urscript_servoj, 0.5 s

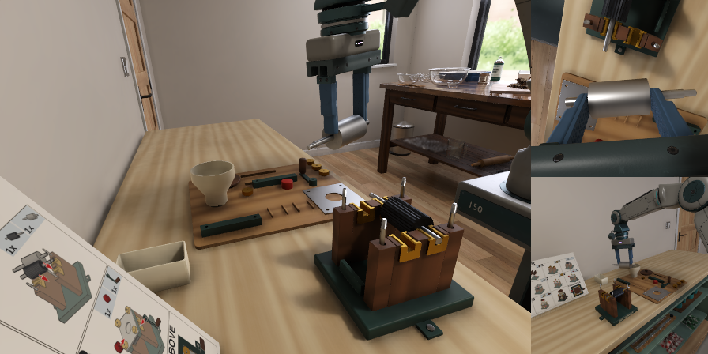R joints 14 24 18 80 -7 81 72, 576 -17 244, -9 0 -100, 93 36 -8, 62. Torso joints 491. Base. Camera 824 374 342, -25 -89 -39, -95 30 -6
servoj([0.2507, 0.4227, 0.3094, 1.4046, -0.1191, 1.4186, 1.2613])
rq_move(112)
set_torso([0.491])
set_base([0.000, 0.000, 0.0000])

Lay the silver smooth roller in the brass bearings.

servoj([0.2320, 0.5475, 0.5089, 1.1340, -0.1950, 1.7531, 0.6689])
rq_move(137)
